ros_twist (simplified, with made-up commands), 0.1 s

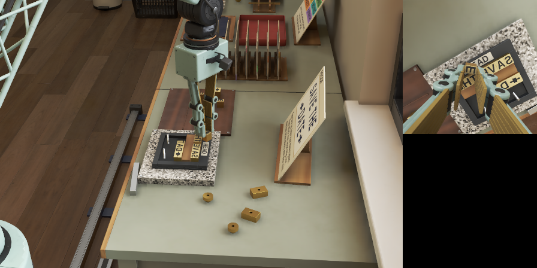R 583 -416 90, 0 -1 -100, -83 56 -1, 20. Base. Camera -830 -664 923, 84 15 -51, 17 -99 -2

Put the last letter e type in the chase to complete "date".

twist: {linear: {x: 0.018, y: 0.111, z: 0.005}, angular: {x: 0.00, y: 0.02, z: -1.30}}
gripper: {position: 0.012}
cmd_vel: {linear: {x: 0.000, y: 0.000}, angular: {z: 0.00}}
